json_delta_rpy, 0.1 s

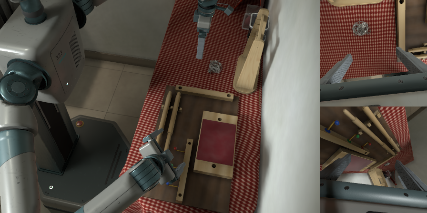R 527 -178 135, 14 73 -67, -68 56 47, 128. L 558 316 174, 0 0 -100, 1 -100 0, 128. Base. Camera 616 -713 1113, -13 58 -80, 97 22 0

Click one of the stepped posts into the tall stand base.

{"right": {"position": {"x": 0.3, "y": 22.0, "z": 1.4}, "rotation": {"roll": -0.3, "pitch": -2.1, "yaw": 3.3}}}
